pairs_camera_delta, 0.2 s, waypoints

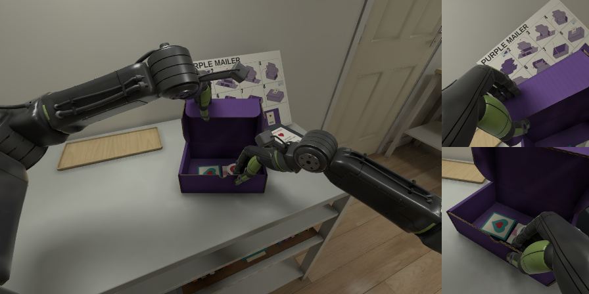R 44 84 553, -52 74 43, -22 -60 77, 0, tips 14 41 124, 18 54 125, 3 51 125, -13 48 122, -28 52 110. L -37 -103 539, 11 52 85, 2 85 -52, 43, tips 15 -17 124, 21 -73 126, 4 -77 124, -12 -77 121, -27 -79 109. Base. Head 13 37. Camera 462, 0 -79 -61

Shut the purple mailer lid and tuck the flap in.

R: position x=+0 y=+0 z=+1 rotation rx=-0.3 ry=+0.2 rz=+0.7 thumb thumb_x=+2 thumb_y=+32 thumb_z=-17 index index_x=+2 index_y=-17 index_z=-8 middle middle_x=+2 middle_y=-9 middle_z=-5 ring ring_x=+1 ring_y=-4 ring_z=-2 little little_x=-6 little_y=-1 little_z=+0 | L: position x=+0 y=+1 z=+2 rotation rx=-10.5 ry=+0.0 rz=-0.1 grip=-2 thumb thumb_x=+0 thumb_y=+0 thumb_z=+0 index index_x=+0 index_y=-3 index_z=+0 middle middle_x=+0 middle_y=+6 middle_z=+1 ring ring_x=+0 ring_y=-1 ring_z=+0 little little_x=+0 little_y=+0 little_z=+0 | base forward=+0 left=+0 turn_left=+0.0 | head pan=+0.1 tilt=+0.0
